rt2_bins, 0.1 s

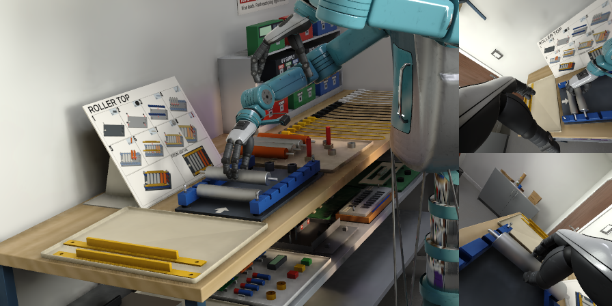R 531 -28 76, 15 26 -96, 47 83 30, 28, tips 14 26 124, 21 68 125, 4 69 125. L 412 89 336, 0 0 -100, -100 0 0, 96, tips 15 12 123, 21 -106 124, 4 -106 125. Base. Camera 516 1801 623, 2 -97 -26, -100 0 -8

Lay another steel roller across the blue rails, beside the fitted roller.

0 128 128 124 128 128 128 221 128 128 128 128 128 128 128 128 128 128 128 128 128 128 128 0 128 128 128 128 128 128 128 128 128 128 128 128
